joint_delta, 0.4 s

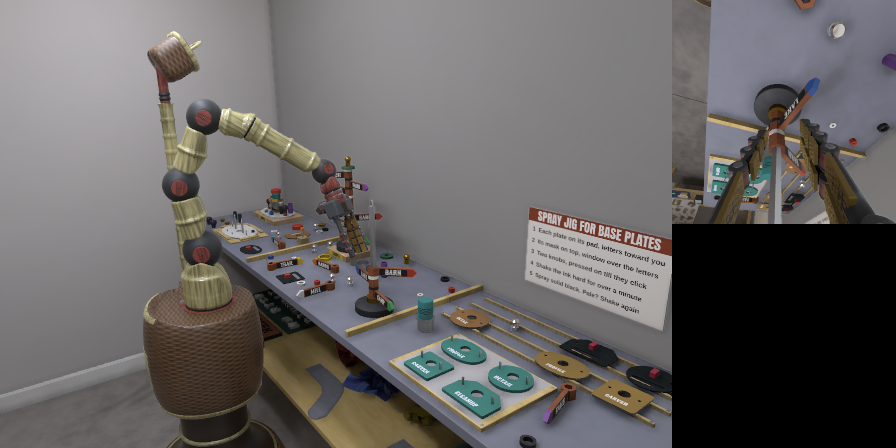R joints 6 -11 25 110 -27 41 64, 521 -133 195, 26 -32 -91, 79 62 0, 45. Torso joints 91. Base. Camera 23 -1661 761, 26 92 -28, 96 -29 -5

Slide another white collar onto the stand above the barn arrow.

R384461511544499477482503 B500500500
